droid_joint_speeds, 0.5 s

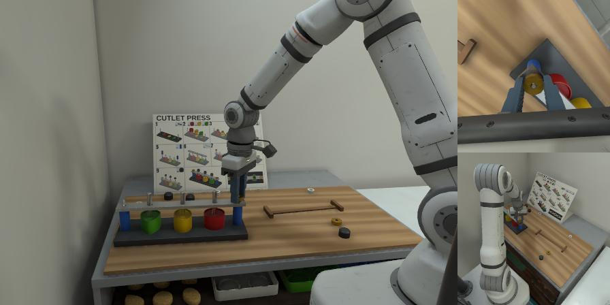R joints -34 25 114 0 42 168, 453 268 115, 0 0 -100, -72 69 0, 27. Torso joints 511. Base. Camera -292 488 469, 93 -24 -29, -24 -97 3

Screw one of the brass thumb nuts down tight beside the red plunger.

[0.00, 0.00, 0.00, 0.00, 0.00, -0.01, 0.62, 0.000, 0.000, 0.000, 0.000]
